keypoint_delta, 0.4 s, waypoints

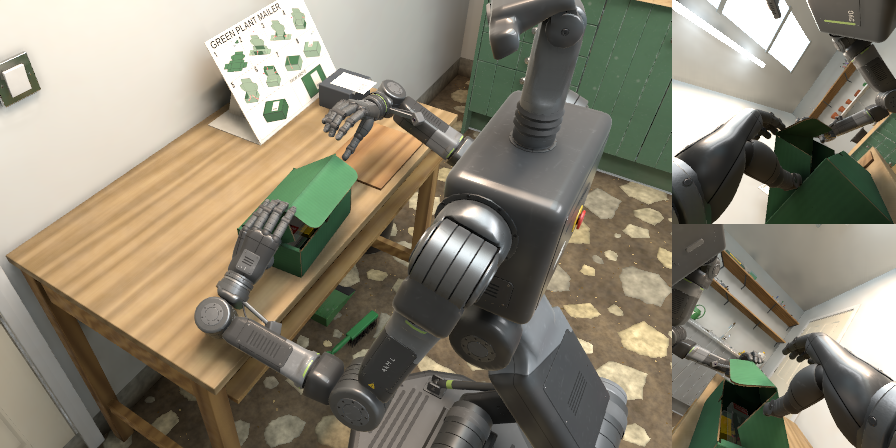R 13 734 1030, -53 46 -71, -20 -88 -42, 82, tips 15 -2 125, 21 95 126, 4 95 125, -12 97 122, -28 96 107. L -110 797 830, 34 20 92, -32 94 -8, 76, tips 13 -5 126, 21 -95 125, 4 -96 125, -13 -96 122, -28 -97 106. Base. Camera 1767, 0 69 73, 100 0 0

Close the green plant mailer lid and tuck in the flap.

R514468443505492484497487500t500500500i500501499m500500500r500499500l500501500 L503492512491549472499515512t509528493i499504500m500500500r500500500l500500500 B500500500
